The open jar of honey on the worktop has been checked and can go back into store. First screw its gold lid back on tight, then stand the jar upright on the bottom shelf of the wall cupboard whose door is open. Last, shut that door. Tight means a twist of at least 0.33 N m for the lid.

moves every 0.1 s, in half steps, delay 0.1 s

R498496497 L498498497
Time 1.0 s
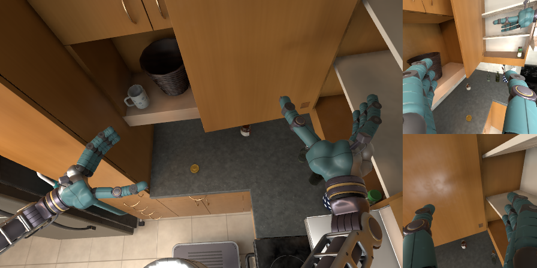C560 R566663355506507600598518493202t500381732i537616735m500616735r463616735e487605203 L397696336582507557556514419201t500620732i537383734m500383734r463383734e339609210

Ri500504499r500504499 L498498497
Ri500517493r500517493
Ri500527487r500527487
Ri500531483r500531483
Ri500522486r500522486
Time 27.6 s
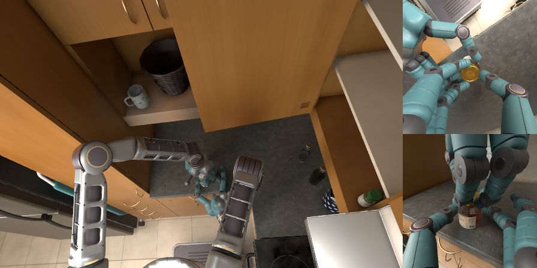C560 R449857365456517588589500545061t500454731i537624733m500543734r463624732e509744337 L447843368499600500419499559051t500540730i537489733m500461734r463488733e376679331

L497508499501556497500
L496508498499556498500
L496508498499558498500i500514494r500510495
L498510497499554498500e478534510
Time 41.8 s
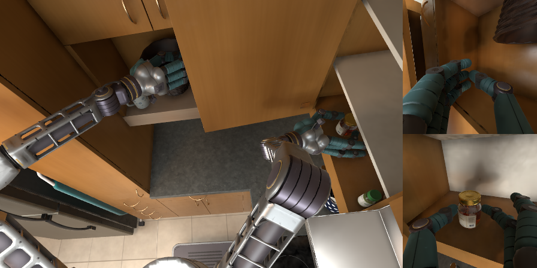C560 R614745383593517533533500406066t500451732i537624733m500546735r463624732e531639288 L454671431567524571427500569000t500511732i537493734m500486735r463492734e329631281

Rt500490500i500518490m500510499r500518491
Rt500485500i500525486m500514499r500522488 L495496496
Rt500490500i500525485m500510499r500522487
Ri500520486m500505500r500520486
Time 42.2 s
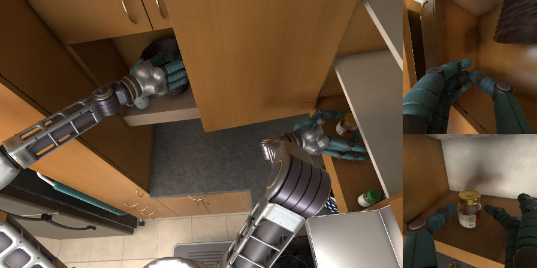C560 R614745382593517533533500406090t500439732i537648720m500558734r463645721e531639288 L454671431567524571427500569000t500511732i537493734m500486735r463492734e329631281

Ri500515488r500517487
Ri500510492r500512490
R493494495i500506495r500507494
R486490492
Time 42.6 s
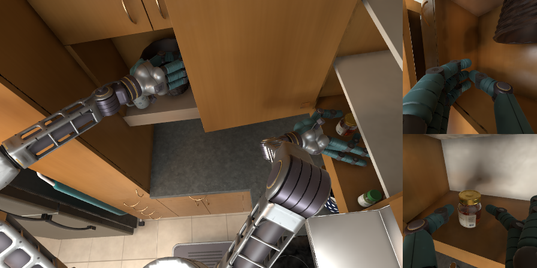C560 R614745382593517533533500406092t500439732i537664707m500559734r463662708e531639288 L454671431567524571427500569000t500511732i537493734m500486735r463492734e329631281

R469486486
R448484479i500501499
R425482474
R407482468i500502498
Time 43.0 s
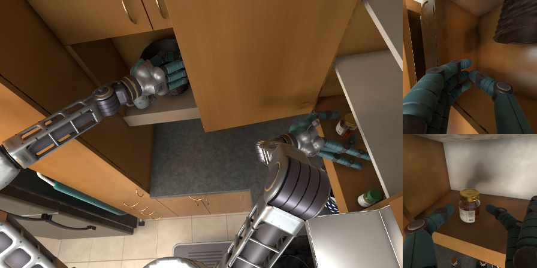C560 R605743379593517534534500406092t500439732i537662708m500559734r463664707e528635286 L454671431567524570427500569000t500511732i537493734m500486735r463492734e329631281

R398484464
R400488463
R416490468i500503497
R436492477
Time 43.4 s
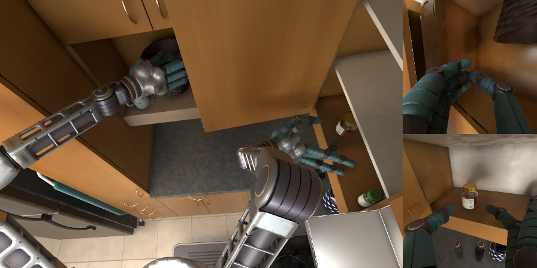C560 R586741372592517534534500406092t500439732i537662709m500559734r463664707e523631284 L454671431567524570427501569000t500511732i537493734m500486735r463492734e329631281

R461494485
R483496491i500504496
hold
hold
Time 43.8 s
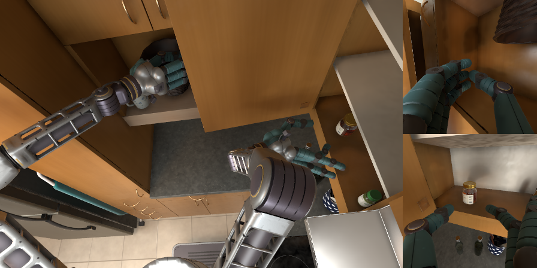C560 R581740371593517533534500406092t500439732i537661710m500559734r463664707e521631285 L454671431567524570427500569000t500511732i537493734m500486735r463492734e329631281

hold
Ri500505495
hold
R494494497e506506503
hold
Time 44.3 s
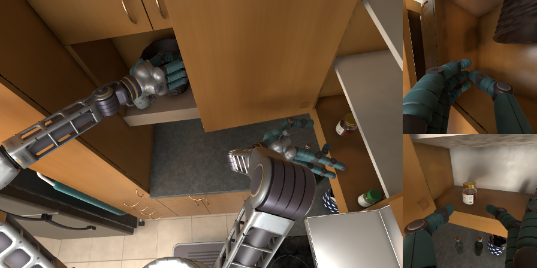C560 R581740371593517533534500406092t500439732i537661710m500559734r463664707e522631285 L454671431567524571427500569000t500511732i537493734m500486735r463492734e329631281

hold
R497496495500500500500
R497496495
hold
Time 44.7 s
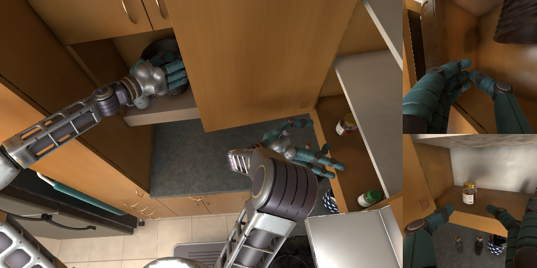C560 R580740371593517533534500406092t500439732i537661710m500559734r463664707e522631285 L454671431567524571427500569000t500511732i537493734m500486735r463492734e329631281

hold
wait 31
R488506495
R474520492
R453546486500500500500
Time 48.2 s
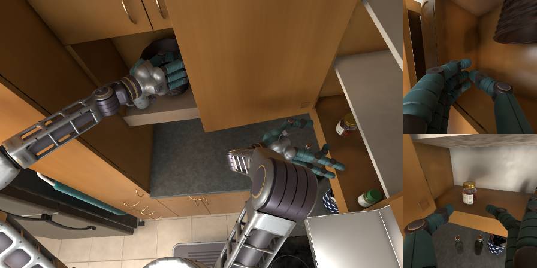C560 R579741370593518533534500406092t500439732i537661710m500559734r463664707e522632286 L454671430567524571427500569000t500511732i537493734m500486735r463492734e329631281

R434568483499500503500
R423580480
R420584477
R419584476498500501500
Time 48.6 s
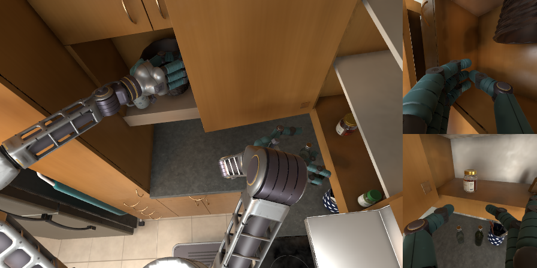C560 R567755367592519533534500406092t500439732i537661710m500559734r463664707e518641300 L454671431567524571427500569000t500511732i537493734m500486735r463492734e329631281

R419586476499500503500
R419584476
R418586474499500503500
R417586472498500504500
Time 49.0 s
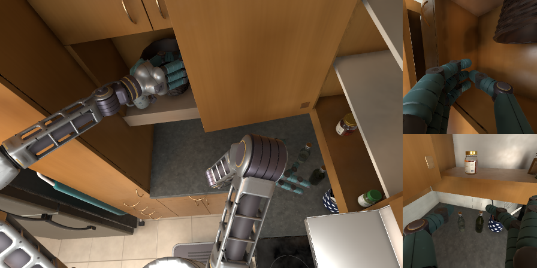C560 R551773362592520533534501406092t500439732i537661710m500559734r463664707e511656316 L454671431567524571427500569000t500511732i537493734m500486735r463492734e329631281

R417586472e428578575
R417584472e398570571
R414584471497500502500e387570564 L498496497
R414582467498500504500e385568553 L504500500
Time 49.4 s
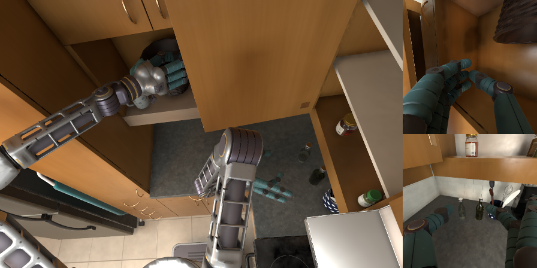C560 R535791357592521534534501406092t500439732i537661710m500559735r463664707e493671330 L454671431567524571427500569000t500511732i537493734m500486735r463492734e329631281

R415580466e389570544 L517502506
R417580465e398574536 L539508515
R417582465498500504500e388574526 L554514522
R420582466e394576520 L562516515501500502500
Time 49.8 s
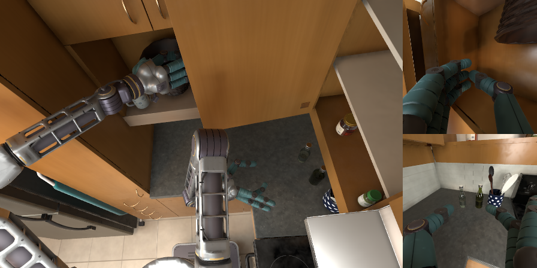C560 R518807351592521534535501406092t500439732i537661710m500559735r463664707e470686338 L458673433567524570428501569000t500511732i537493734m500486735r463492734e333633287

R417580465 L555510503
R417580461 L538504478503500501500
R417580460498500504500e415580501 L525502455502502499500
R421578463e402572490 L510498438502504499500e465518500
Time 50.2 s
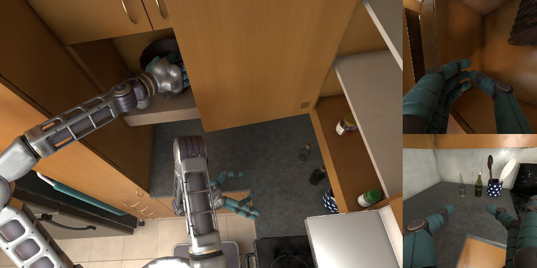C560 R501825344592522534535500406092t500439732i537661710m500559735r463664707e451704340 L469676433567524570428499569000t500511732i537493734m500486735r463492734e334636291

R422578465e411572487 L507496429500506500500e464512491
R423578464e435578487 L508496419500506500500e461508485
R430576467 L513500411500506500500e464506482
R445560474499498505500 L521498402500508500500e465504479
